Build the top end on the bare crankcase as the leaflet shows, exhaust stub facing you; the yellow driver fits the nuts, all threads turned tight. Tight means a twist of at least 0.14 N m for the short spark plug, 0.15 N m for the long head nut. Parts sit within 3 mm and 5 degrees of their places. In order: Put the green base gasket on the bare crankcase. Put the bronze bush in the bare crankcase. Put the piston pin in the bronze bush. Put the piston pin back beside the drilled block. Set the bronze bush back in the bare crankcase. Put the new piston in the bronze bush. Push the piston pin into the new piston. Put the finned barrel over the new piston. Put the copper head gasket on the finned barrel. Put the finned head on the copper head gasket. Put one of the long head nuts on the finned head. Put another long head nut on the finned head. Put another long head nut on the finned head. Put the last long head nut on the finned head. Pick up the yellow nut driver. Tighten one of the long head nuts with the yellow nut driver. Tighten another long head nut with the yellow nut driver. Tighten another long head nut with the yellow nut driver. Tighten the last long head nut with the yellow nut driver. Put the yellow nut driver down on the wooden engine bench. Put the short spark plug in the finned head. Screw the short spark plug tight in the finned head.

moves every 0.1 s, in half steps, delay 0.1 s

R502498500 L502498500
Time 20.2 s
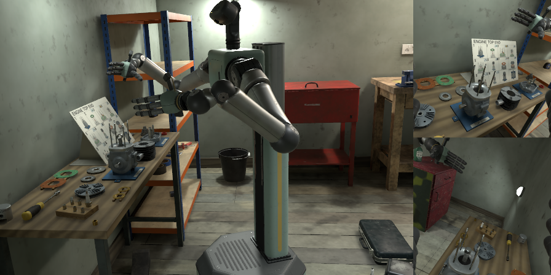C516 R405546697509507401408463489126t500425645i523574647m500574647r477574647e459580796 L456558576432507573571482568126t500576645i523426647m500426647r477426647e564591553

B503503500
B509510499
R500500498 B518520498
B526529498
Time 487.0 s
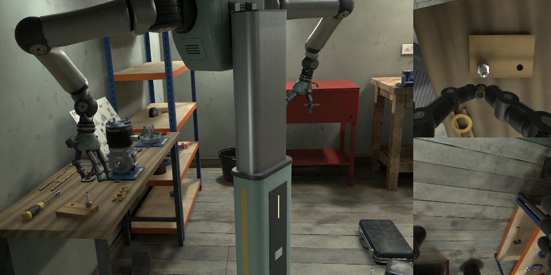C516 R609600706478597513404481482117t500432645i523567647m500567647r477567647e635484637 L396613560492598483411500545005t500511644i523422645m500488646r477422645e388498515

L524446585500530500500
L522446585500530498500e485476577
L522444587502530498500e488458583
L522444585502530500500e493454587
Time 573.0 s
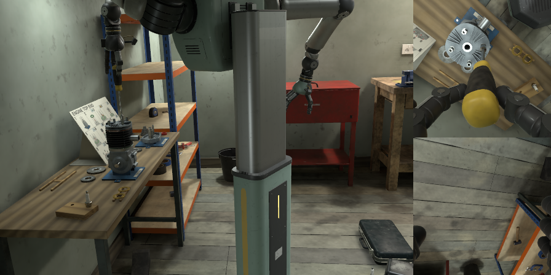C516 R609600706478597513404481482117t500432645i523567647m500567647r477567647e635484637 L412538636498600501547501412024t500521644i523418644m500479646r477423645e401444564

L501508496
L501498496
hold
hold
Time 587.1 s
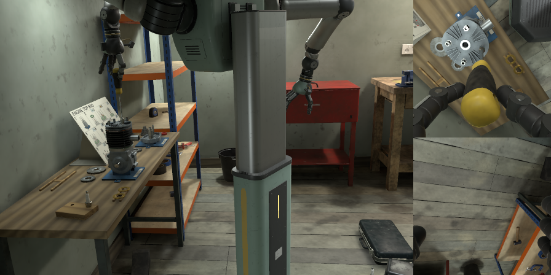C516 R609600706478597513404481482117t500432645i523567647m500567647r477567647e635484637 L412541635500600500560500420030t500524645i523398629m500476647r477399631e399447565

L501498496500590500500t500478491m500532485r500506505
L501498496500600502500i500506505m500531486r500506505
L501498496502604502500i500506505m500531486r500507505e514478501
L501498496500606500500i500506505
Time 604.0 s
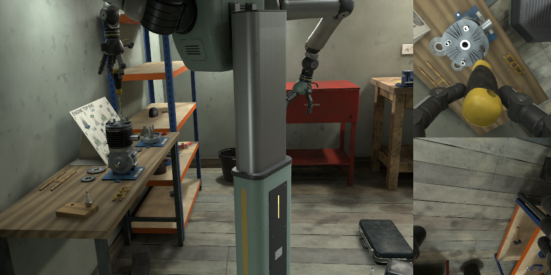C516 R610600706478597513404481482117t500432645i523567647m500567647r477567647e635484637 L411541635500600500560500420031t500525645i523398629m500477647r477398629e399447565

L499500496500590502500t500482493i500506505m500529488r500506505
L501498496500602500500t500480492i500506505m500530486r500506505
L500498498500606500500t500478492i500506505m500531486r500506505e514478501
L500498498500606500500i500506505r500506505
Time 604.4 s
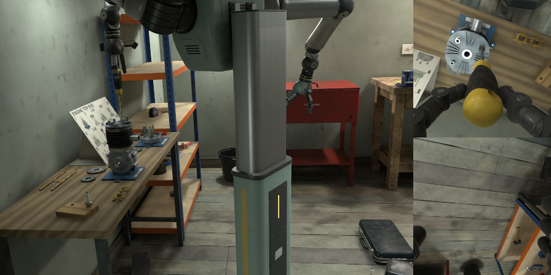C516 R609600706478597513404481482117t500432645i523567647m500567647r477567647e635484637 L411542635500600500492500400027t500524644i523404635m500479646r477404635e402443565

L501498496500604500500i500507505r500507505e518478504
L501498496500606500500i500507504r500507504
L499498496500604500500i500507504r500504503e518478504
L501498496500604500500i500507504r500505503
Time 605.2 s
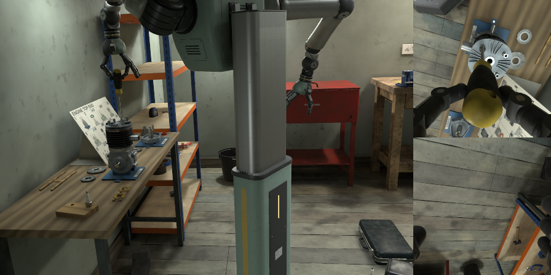C516 R609600706478597513404481482117t500432645i523567647m500567647r477567647e635484637 L411542635500600500400500509027t500524645i523420644m500479646r477415642e408435566

L501498496500604500500
L501498496500606500500e496506501
L501498496500606502500
L500498498500604502500i500501501r500502501e500502502
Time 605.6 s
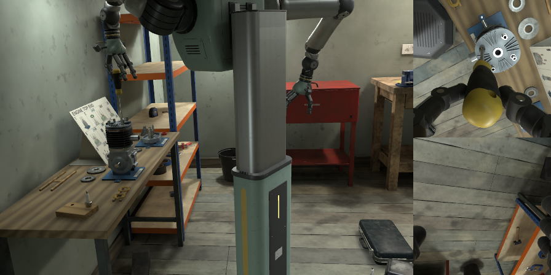C516 R609600706478597513404481482117t500432645i523567647m500567647r477567647e635484637 L411542635500600500437500578027t500524645i523421645m500479646r477417643e407436566

L501498496500604500500
L501498496500604500500e498504500
L499498496502604500500
L499498496502604500500e500500500
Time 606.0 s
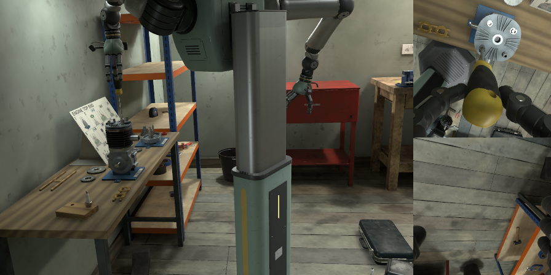C516 R609600706478597513404481482117t500432645i523567647m500567647r477567647e635484637 L411542635500600500510500599027t500524645i523422645m500479646r477418644e407436566

L501498496500604502500e501500504
L500498498500604502500e499502504
L500498498500604500500
L501500496500604500500e504496501
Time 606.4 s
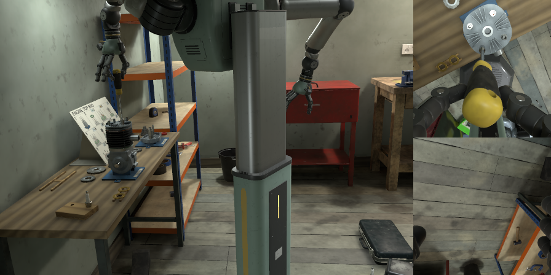C516 R609600706478597513404481482117t500432645i523567647m500567647r477567647e635484637 L411542635500600500578500563027t500524645i523422646m500479646r477418644e407436566

L501498496500606500500e498504500
L501498496500606500500
L499500496500602500500
L501498496500598500500
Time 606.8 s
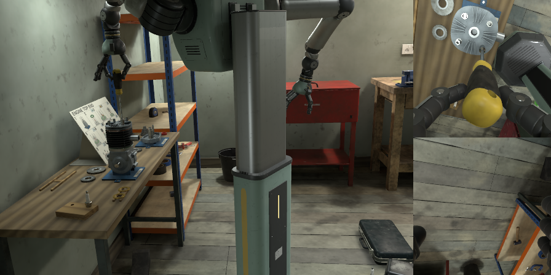C516 R609600706478597513404481482117t500432645i523567647m500567647r477567647e635484637 L411542635500600500600500490027t500524645i523422646m500479646r477418644e409434567

L502500498500592500500e532468511
L500500498502564500500e542462513
L501498496502528500500
L501498496500506500500
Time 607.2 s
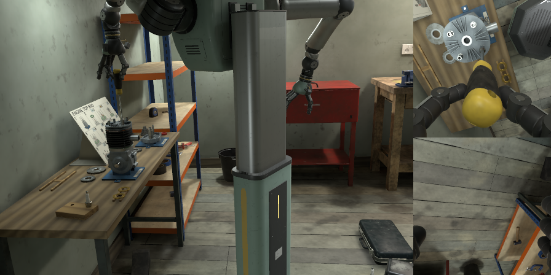C516 R610600706478597513404480482117t500432645i523567647m500567647r477567647e635484637 L412542635500600500584500446027t500524645i523422646m500479646r477418644e415428568

L499498496500500500500
hold
hold
Lt500485495m500522492r500501500
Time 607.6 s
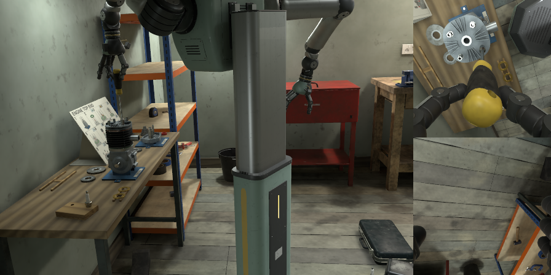C516 R609600706478597513404481482117t500432645i523567647m500567647r477567647e635484637 L411542635500600500584500445027t500524645i523422646m500479646r477418644e415428568

Lt500496499m500507498r500501500
Lt500501500m500500501r500499500
L498500498500498500500m500499500r500499500
L498500498500494500500t500501500
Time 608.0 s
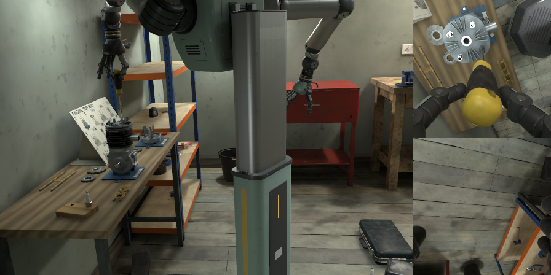C516 R610600706478597513404481482117t500432645i523567647m500567647r477567647e635484637 L411542635500600500584500446031t500525645i523422646m500476647r477418644e415428568

L501500496500490500500m500500499
L501500496502480500500t500503500m500498500
L501498496502466500500t500507500i500491495m500493500r500492495
L499498496500444500500t500507500i500486492m500493500r500486491
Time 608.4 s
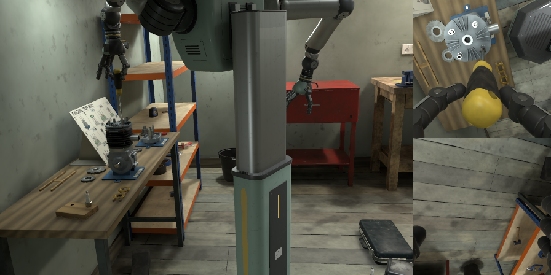C516 R609600706478597513404481482117t500432645i523567647m500567647r477567647e635484637 L411542635500600500592500460036t500528645i523421645m500474647r477417643e414429568

L499500496500424498500t500504500i500486492m500495500r500485490
L501500496500406498500i500487491r500489492e467534493
L499498496500392500500i500488491r500492493
L499498496500388500500i500491493r500494495
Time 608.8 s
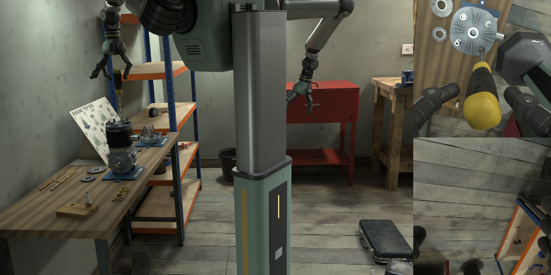C516 R609600706478597513404481482117t500432645i523567647m500567647r477567647e635484637 L411542635500600500596500527045t500532645i523404634m500469647r477402633e408435566

L501498496500388498500i500494495
L501500496500384498500
L501500496500386500500
L501498496500386500500i500499499
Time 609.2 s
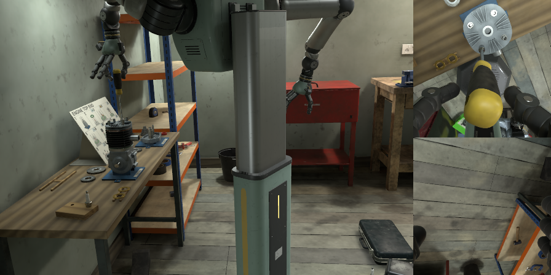C516 R610600706478597513404481482117t500432645i523567647m500567647r477567647e635484637 L411542635500600500542500591045t500532645i523398630m500469647r477397629e403441565

L498498498500386500500e487518501
L498500498500388500500
L501500496500386500500e494510501
L501500496500384498500
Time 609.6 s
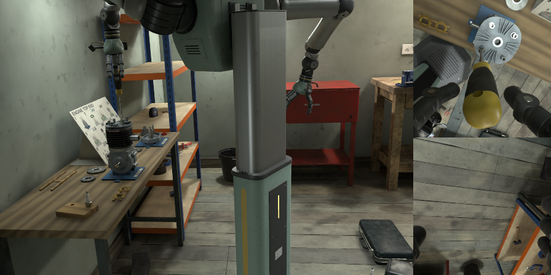C516 R609600706478597513404481482117t500432645i523567647m500567647r477567647e635484637 L411542635500600500459500591045t500532645i523398629m500469647r477398629e401445565

L501498496502386498500
L501498496500386500500e494512501
L501498496500386500500e501502504
L500498498500386500500e505492503
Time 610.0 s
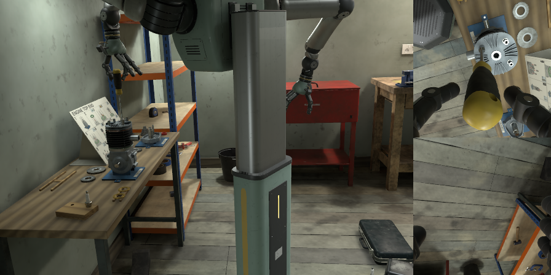C516 R609600706478597513404481482117t500432645i523567647m500567647r477567647e635484637 L411542635500600500404500528045t500532645i523398629m500469647r477398629e399447565

L501500496500386498500e502498502
L501498496500388498500e503496503
L499500496500386498500e502498502
L499498496500384500500
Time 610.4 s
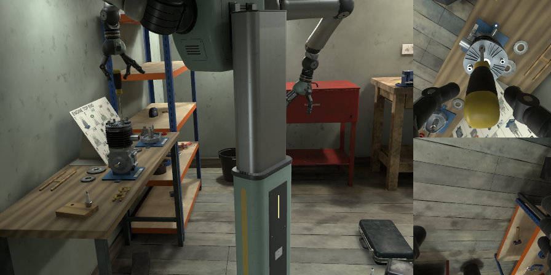C516 R610600706478597513404481482117t500432645i523567647m500567647r477567647e635484637 L411542635500600500416500445045t500532645i523398629m500469647r477398629e400446565

L501498496500386500500e502500502
L501500496500386500500
L501498496502386500500e502498500
L501498496502386498500e502496500
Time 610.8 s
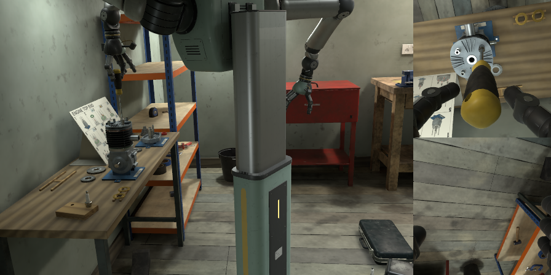C516 R609600706478597513404481482117t500432645i523567647m500567647r477567647e635484637 L411542635500600500488500401045t500532645i523398629m500469647r477398629e399447565

L501496496500386498500
L499500496500386498500e491518502
L498500498500392500500e502500502
L501500496500432500500
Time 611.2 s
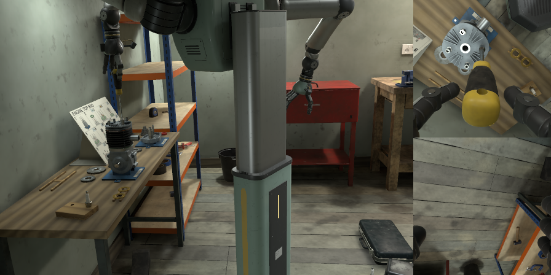C516 R609600706478597513404481482117t500432645i523567647m500567647r477567647e635484637 L411542635500600500565500424045t500532645i523398629m500469647r477398629e399448565

L503498497e504492501
hold
hold
L499498496t500498500m500502500
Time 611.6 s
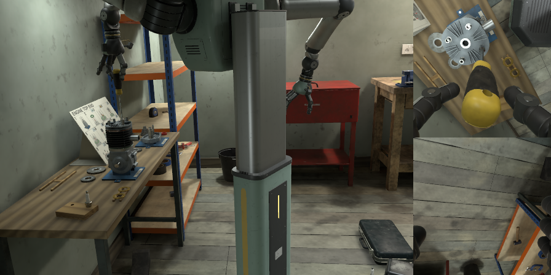C516 R610600706478597513404481482117t500432645i523567647m500567647r477567647e635484637 L412542635500600500573500431045t500532645i523398629m500469647r477398629e399447565

L497498495t500495500m500505500
hold
L499498496500502500500t500495500m500505500
L501498496502506500500t500495500m500505500
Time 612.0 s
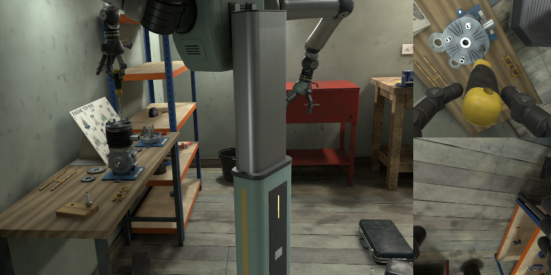C516 R609600706478597513404481482117t500432645i523567647m500567647r477567647e635484637 L411542635500600500572500431036t500527645i523398629m500474647r477398629e399447565

L501498496502510500500t500495500m500505500
L501498496500520500500t500495500m500505500
L500498498500536500500t500497499m500506498
L500498498500564500500t500489496i500504503m500518493r500503502e511486507
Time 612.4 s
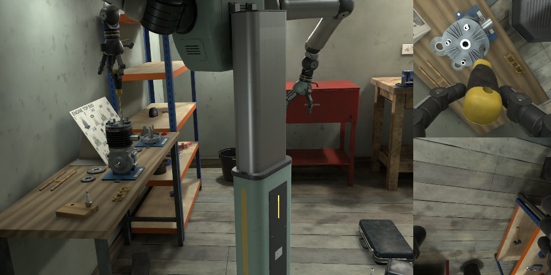C516 R609600706478597513404481482117t500432645i523567647m500567647r477567647e635484637 L411542635500600500560500420030t500524645i523398629m500477647r477398629e399447565

L501498496500590502500t500482493i500506505m500528488r500506505
L501498496500604502500t500479492i500506505m500530486r500506505
L501498496500604500500t500479492i500506505m500531487r500506505e516478503
L501498496500604500500i500506505r500506505
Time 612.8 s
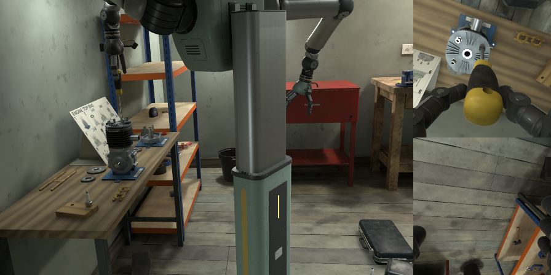C516 R610600706478597513404481482117t500432645i523567647m500567647r477567647e635484637 L411542635500600500492500400026t500523644i523404634m500479646r477404635e402442565

L501496496500604500500i500507505r500507505
L501498496500606500500i500507504m500530486r500506504e517476506
L498498498500606502500i500507504
L500498498500604502500i500507504r500504502
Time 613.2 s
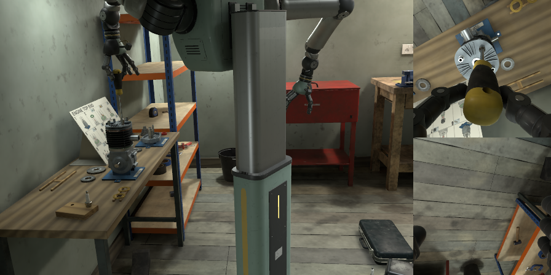C516 R609600706478597513404481482117t500432645i523567647m500567647r477567647e635484637 L411542635500600500423500436026t500523644i523412640m500479646r477411640e405438566

L501498496500604500500i500507504r500504503
L499498496500604500500i500507504r500505503e506494501
L499498496500604502500i500506503r500503502
L499498496500604502500r500499499e500502502
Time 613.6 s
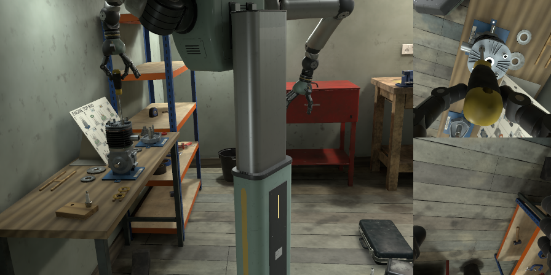C516 R609600706478597513404481482117t500432645i523567647m500567647r477567647e635484637 L411542635500600500400500509026t500523644i523420644m500479646r477416643e407435566

L501498496500604502500r500499499
L500498498500604500500e498504500
L500498498500606500500r500502501
L501498496502604502500r500503502e498502500
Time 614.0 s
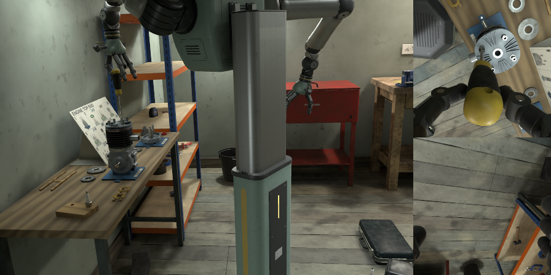C516 R609600706478597513404481482117t500432645i523567647m500567647r477567647e635484637 L411542635500600500436501577026t500523644i523422645m500479646r477415642e407436566

L501498496502606502500
L501498496500604500500e498504502
L498498498500606500500r500500499
L500498498500606500500e500500502
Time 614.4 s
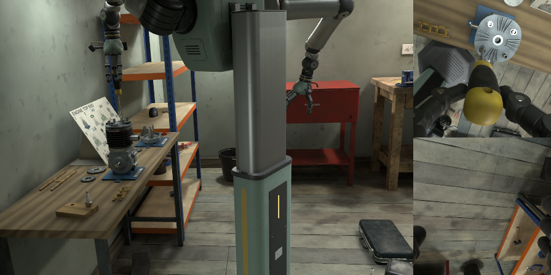C516 R609600706478597513404481482117t500432645i523567647m500567647r477567647e635484637 L411542635500600500510500599026t500523644i523422645m500479646r477418644e407436566

L501498496502604502500e500500502
L501498496502604502500r500504502e498502500
L499498496500604502500e500502500
L501498496500606500500
